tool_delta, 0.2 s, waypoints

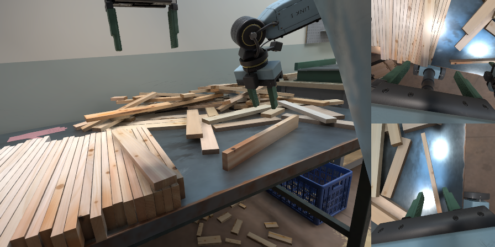R 221 132 578, 32 91 27, 65 -1 -76, 47. L -76 -47 452, 0 100 0, 90 0 43, 110. Camera 271, -2 29 96, 100 9 0

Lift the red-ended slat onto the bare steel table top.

done
